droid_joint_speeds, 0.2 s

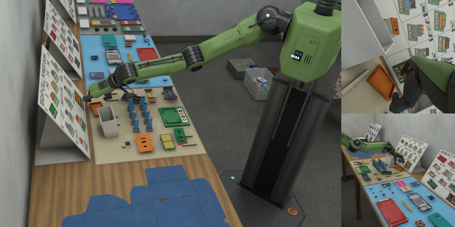R joints 31 43 50 -55 6, 513 -671 48, -27 -45 -85, 85 -52 0, 32, tips 16 14 108, 15 80 109, 6 43 74, -10 40 66. Torso joints 708. Base. Camera 1387 256 922, -69 -43 -59, -59 80 10

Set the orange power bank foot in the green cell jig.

[0.02, -0.06, -0.23, 0.29, -0.02, 0.67, 0.000, 0.000, 0.000, 0.000, 0.000, 0.000, 0.000, 0.000, 0.000, 0.000, 0.000, 0.000, 0.000, 0.000, 0.000, 0.00]
